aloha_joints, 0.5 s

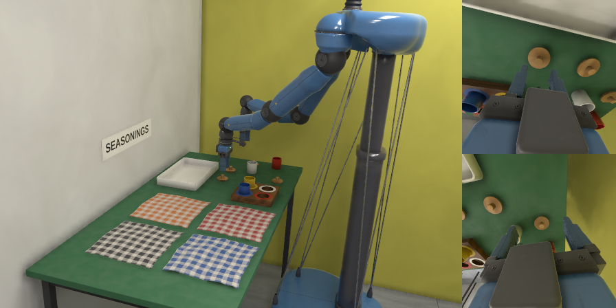R joints 16 20 81 0 -101 -16, 539 -346 939, 0 0 -100, 0 -100 0, 94. L joints -31 41 33 0 -74 31, 564 -71 873, 0 0 -100, 1 -100 0, 46. Torso joints 804. Base. Camera -34 1864 1614, 27 -91 -31, -95 -29 4
[-0.533, 0.720, 0.572, 0.003, -1.292, 0.538, 0.49, 0.277, 0.347, 1.411, 0.000, -1.758, -0.277, 1.00, 0.804, 0.000, 0.000, 0.000]

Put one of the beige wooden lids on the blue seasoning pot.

[-0.524, 0.766, 0.482, 0.001, -1.246, 0.530, 0.49, 0.277, 0.349, 1.408, 0.000, -1.757, -0.277, 1.00, 0.804, 0.000, 0.000, 0.000]
